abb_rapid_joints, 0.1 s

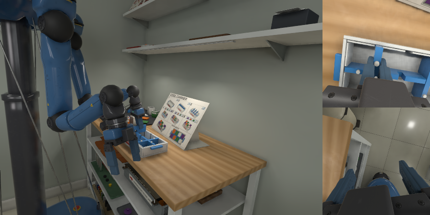R joints 50 -6 128 0 -104 0, 309 -488 925, 20 -24 -95, -76 -65 0, 94. L joints -33 9 104 -12 -102 46, 469 14 882, 25 7 -97, 28 -96 0, 13. Torso joints 700. Base. Camera 222 -1027 1232, 33 92 -20, 94 -33 6
T_ROB_R: MoveAbsJ [49.9,-6.0,128.4,-0.1,-104.4,-0.2], vmax, fine, tool0;
T_ROB_R: g_MoveTo 94.0;
T_ROB_L: MoveAbsJ [-33.1,8.6,104.0,-11.6,-102.4,46.0], vmax, fine, tool0;
T_ROB_L: g_MoveTo 13.1;
Set_torso [699.6];
Set_base [0.0,0.0,0.0];

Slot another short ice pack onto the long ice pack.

T_ROB_L: MoveAbsJ [-33.1,8.1,102.1,-11.5,-100.1,46.4], vmax, fine, tool0;
T_ROB_L: g_MoveTo 0.1;
Set_base [-0.1,0.0,0.0];
